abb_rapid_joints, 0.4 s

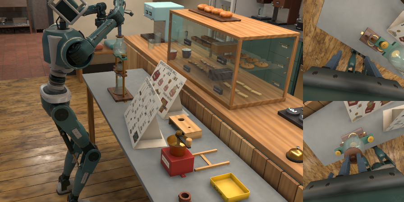R joints 125 -7 -97 60 125 -98 84, 434 91 464, 1 -1 -100, -29 -96 1, 20. L joints 124 63 -97 113 -67 105 -114, 373 282 408, 0 0 -100, 24 -97 0, 69. Torso joints 430. Base. Camera -421 -1993 982, 43 80 -42, 89 -46 3
T_ROB_R: MoveAbsJ [125.2,-6.8,-97.3,60.2,124.9,-98.0,84.0], vmax, fine, tool0;
T_ROB_R: g_MoveTo 20.2;
T_ROB_L: MoveAbsJ [123.8,63.5,-97.1,113.4,-66.6,105.0,-114.0], vmax, fine, tool0;
T_ROB_L: g_MoveTo 69.2;
Set_torso [430.5];
Set_base [0.0,0.0,0.0];

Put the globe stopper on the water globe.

T_ROB_R: MoveAbsJ [124.3,-6.5,-97.7,62.0,124.1,-96.8,84.9], vmax, fine, tool0;
T_ROB_R: g_MoveTo 12.4;
T_ROB_L: MoveAbsJ [123.8,63.5,-97.1,113.4,-66.7,105.0,-114.1], vmax, fine, tool0;
